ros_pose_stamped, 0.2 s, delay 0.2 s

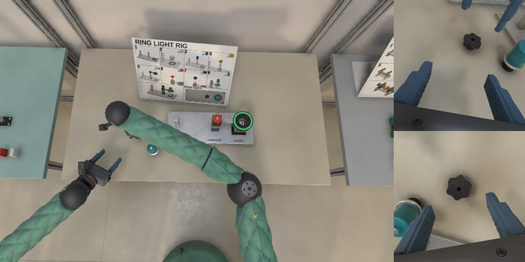R 845 302 98, 0 0 -100, 82 57 0, 68. L 725 385 97, 76 -34 -55, -40 -92 1, 70. Base. Camera 587 29 1106, 25 0 -97, 4 -100 1
right_pose: {position: {x: 0.8454, y: 0.3021, z: 0.0976}, orientation: {x: 0.462, y: 0.887, z: -0.002, w: 0.000}}
right_gripper: {position: 0.0679}
left_pose: {position: {x: 0.7248, y: 0.3851, z: 0.0968}, orientation: {x: 0.863, y: -0.179, z: 0.462, w: 0.100}}
left_gripper: {position: 0.0696}
base: {forward: 0.0000, left: 0.0000, turn_left: 0.000}

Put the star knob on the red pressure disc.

right_pose: {position: {x: 0.8449, y: 0.3014, z: 0.0774}, orientation: {x: 0.462, y: 0.887, z: 0.000, w: 0.000}}
left_pose: {position: {x: 0.7246, y: 0.3847, z: 0.0972}, orientation: {x: 0.863, y: -0.179, z: 0.462, w: 0.100}}
base: {forward: 0.0000, left: 0.0000, turn_left: 0.001}
